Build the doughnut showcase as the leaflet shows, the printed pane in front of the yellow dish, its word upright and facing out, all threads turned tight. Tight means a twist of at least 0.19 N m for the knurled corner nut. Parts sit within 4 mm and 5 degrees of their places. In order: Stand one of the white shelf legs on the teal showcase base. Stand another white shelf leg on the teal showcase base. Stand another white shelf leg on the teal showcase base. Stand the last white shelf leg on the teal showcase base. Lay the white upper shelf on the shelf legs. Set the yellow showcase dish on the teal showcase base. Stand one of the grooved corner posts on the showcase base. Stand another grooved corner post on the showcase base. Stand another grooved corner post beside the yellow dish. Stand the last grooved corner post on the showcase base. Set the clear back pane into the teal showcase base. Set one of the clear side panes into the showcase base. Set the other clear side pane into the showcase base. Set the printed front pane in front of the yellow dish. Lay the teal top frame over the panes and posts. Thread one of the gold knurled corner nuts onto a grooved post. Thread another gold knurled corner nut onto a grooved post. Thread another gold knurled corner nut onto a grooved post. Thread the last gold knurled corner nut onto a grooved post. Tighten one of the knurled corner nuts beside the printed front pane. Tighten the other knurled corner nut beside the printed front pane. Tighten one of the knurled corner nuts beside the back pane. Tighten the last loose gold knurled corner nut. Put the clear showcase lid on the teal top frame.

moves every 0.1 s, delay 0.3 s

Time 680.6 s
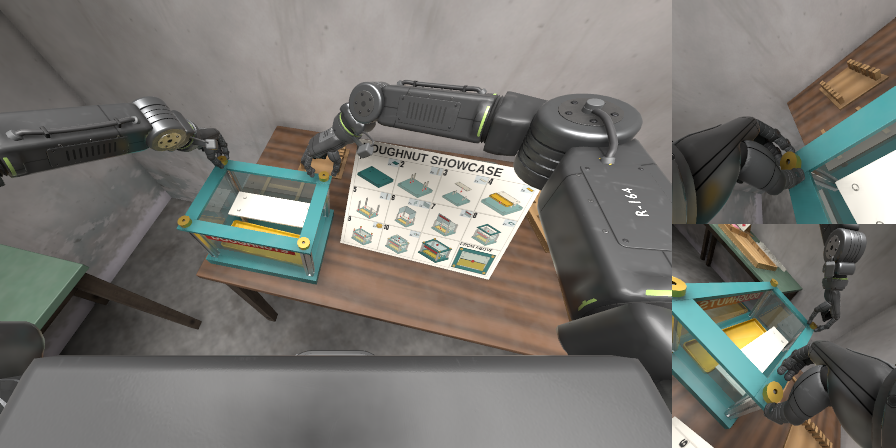C559 R492611355500600500400500507039t512514605i520565606m505565605r492534555l482533550e573553311 L426615369500600500493500400018t519477605i522444607m504449605r492464547l482465542e388543285 E500558

L495465488500503500500t496507500m501490500e490487485
L489460477500505500500t496504500i499495499m501493500r500502506l500502505e484486475
L483458467500507500500t497501500m501497500l500501502
L479460459500509500500t498500500i499501500r500500503
L477461455500509500500r500500502l500500501
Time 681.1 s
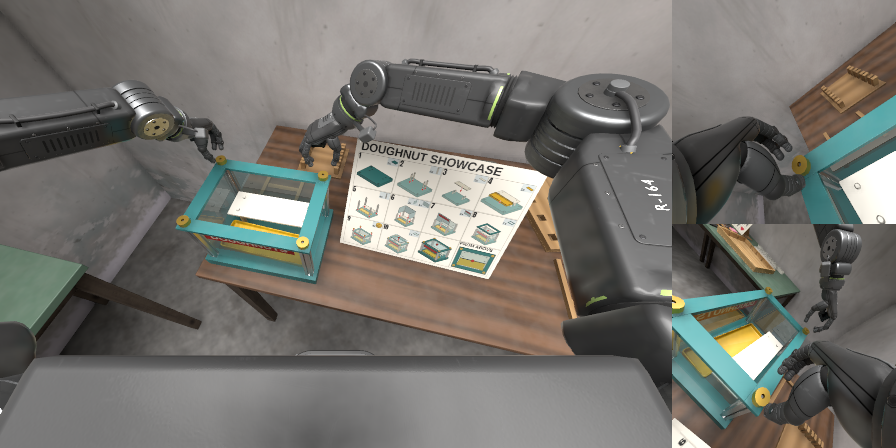C559 R492603355500600500400500507039t512514605i520565605m505566605r492534555l482533550e573548311 L424606367500600500491500400034t515484605i521437606m504438605r492465550l482466545e386541282 E500558

R501499499 L476463453499510500500r500500502
L476464452499510500500
L475466451499510500500l500500501
L475466450499510500500r500500501l500500501
L474467450499509500500l501500502
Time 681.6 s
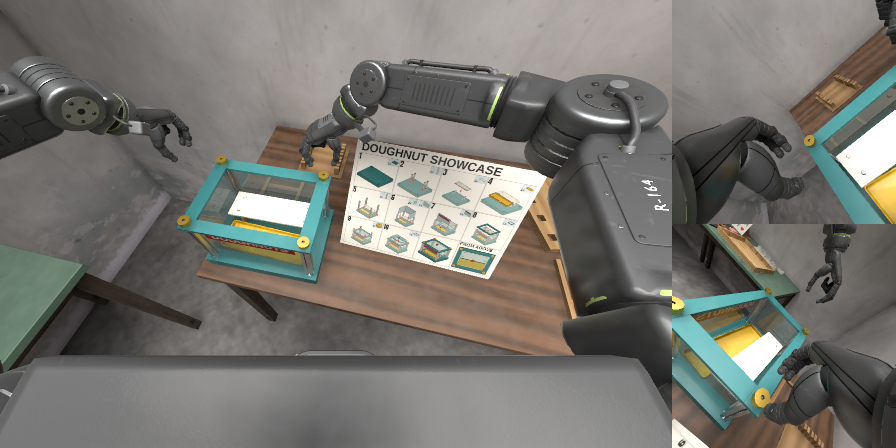C559 R492603356500600500400500507039t512514605i520565605m505566605r492534555l482533550e573548311 L416590351500600501479501402035t513484605i520437606m505437605r492466554l482467548e376540264 E500558

L474468450499509500500
L475470451499509500500
L476472453499509500500
L480476460499508500500
L485482469499506500500
